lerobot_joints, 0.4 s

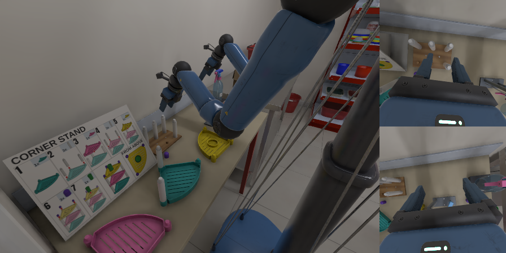R joints 19 16 111 11 -98 162, 582 -347 1125, 50 3 -86, 5 -100 0, 94. L joints -27 19 93 -11 -85 -160, 601 0 1057, 49 -4 -87, -8 -100 0, 48. Torso joints 831. Base. Camera 55 606 1460, 47 -70 -54, -83 -56 0
{"right_j1.pos": 19.4, "right_j2.pos": 16.2, "right_j3.pos": 110.7, "right_j4.pos": 11.2, "right_j5.pos": -98.4, "right_j6.pos": 162.2, "right_grip.pos": 100, "left_j1.pos": -26.7, "left_j2.pos": 19.2, "left_j3.pos": 93.2, "left_j4.pos": -10.8, "left_j5.pos": -85.2, "left_j6.pos": -159.7, "left_grip.pos": 51, "t1.pos": 831.5, "forward.pos": 0.0, "left.pos": 0.0, "turn_left.pos": 0.0}

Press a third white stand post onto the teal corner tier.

{"right_j1.pos": 19.4, "right_j2.pos": 16.2, "right_j3.pos": 110.7, "right_j4.pos": 11.2, "right_j5.pos": -98.4, "right_j6.pos": 162.2, "right_grip.pos": 100, "left_j1.pos": -29.9, "left_j2.pos": 18.0, "left_j3.pos": 85.6, "left_j4.pos": -10.5, "left_j5.pos": -76.3, "left_j6.pos": -158.3, "left_grip.pos": 51, "t1.pos": 831.5, "forward.pos": 0.1, "left.pos": 0.1, "turn_left.pos": 0.0}
